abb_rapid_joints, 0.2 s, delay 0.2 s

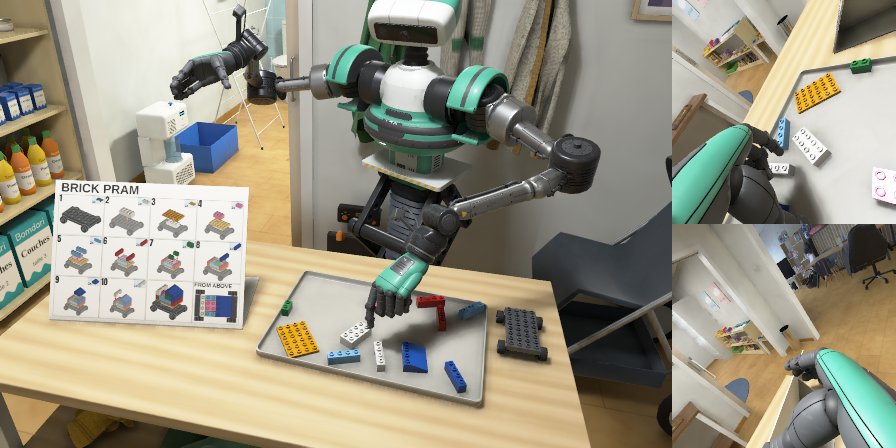R joints 64 62 -33 121 -135 66 -60, 569 -209 436, 65 68 -34, 71 -70 -3, 96, tips 15 -12 123, 21 106 124, 4 106 125, -13 107 122, -28 104 102. L joints 68 72 -77 101 63 -44 25, 539 331 66, 3 3 -100, -98 21 -3, 52, tips 15 -1 124, 15 -92 126, 6 -44 74, -10 -41 66, -22 -39 60. Torso joints 296. Camera 1230 801 732, -65 -58 -48, -67 74 2
T_ROB_R: MoveAbsJ [64.4,62.3,-32.9,120.8,-134.6,66.1,-59.8], vmax, fine, tool0;
T_ROB_R: g_MoveTo 96.0;
T_ROB_R: Set_thumb [15.0,-12.0,123.1];
T_ROB_R: Set_index [21.1,105.6,124.2];
T_ROB_R: Set_middle [4.0,106.3,125.3];
T_ROB_R: Set_ring [-12.5,106.7,121.6];
T_ROB_R: Set_little [-28.1,104.4,102.2];
T_ROB_L: MoveAbsJ [68.3,72.4,-77.3,101.1,62.9,-44.1,24.5], vmax, fine, tool0;
T_ROB_L: g_MoveTo 52.0;
T_ROB_L: Set_thumb [14.5,-0.8,124.5];
T_ROB_L: Set_index [15.2,-92.2,125.5];
T_ROB_L: Set_middle [6.1,-43.6,74.3];
T_ROB_L: Set_ring [-9.8,-40.5,65.8];
T_ROB_L: Set_little [-21.7,-39.3,59.9];
Set_torso [296.5];

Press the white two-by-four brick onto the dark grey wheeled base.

T_ROB_R: MoveAbsJ [64.4,62.4,-32.9,120.9,-134.6,66.1,-59.8], vmax, fine, tool0;
T_ROB_L: MoveAbsJ [69.1,60.0,-76.2,94.0,53.4,-52.4,41.6], vmax, fine, tool0;
T_ROB_L: g_MoveTo 52.7;
T_ROB_L: Set_thumb [14.4,-0.5,124.4];
T_ROB_L: Set_index [15.3,-92.2,125.5];
T_ROB_L: Set_middle [6.1,-43.5,73.7];
T_ROB_L: Set_ring [-9.8,-40.6,65.3];
T_ROB_L: Set_little [-21.5,-39.3,60.0];
